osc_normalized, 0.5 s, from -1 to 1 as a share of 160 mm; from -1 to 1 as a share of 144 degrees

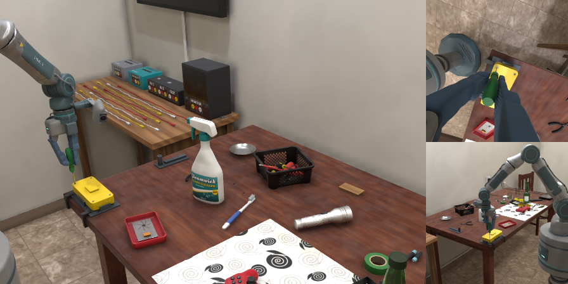R 505 -150 122, -11 -4 -99, 72 -69 -5, 17. Base. Camera -763 -755 780, 90 11 -42, 9 -99 -5

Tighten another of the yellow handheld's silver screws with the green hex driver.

[0.001, -0.005, 0.000, 0.002, 0.001, -0.023, 1.00, 0.000, 0.000, 0.000]
